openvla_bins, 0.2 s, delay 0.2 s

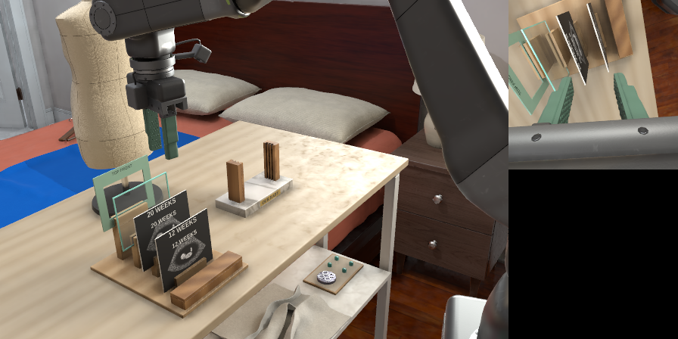R -153 -38 890, 4 91 41, 63 29 -72, 44. Camera 1374, -4 -91 -42

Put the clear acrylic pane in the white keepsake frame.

117 125 150 127 113 121 102
